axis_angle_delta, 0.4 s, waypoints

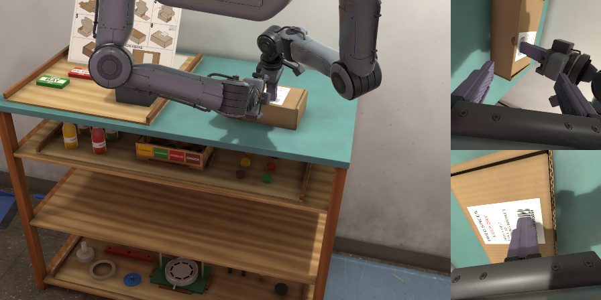R 407 9 86, 24 2 -97, -97 -6 -25, 0. L 265 -2 155, 90 6 -43, 43 3 90, 93. Base. Camera -1023 -435 860, 77 32 -55, 40 -92 2

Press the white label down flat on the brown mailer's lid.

right position: 5.3 0.4 1.2; rotation: -0.48 0.86 -0.16 0.1
left position: 0.0 0.0 0.0
base: 0.0 0.0 0.0
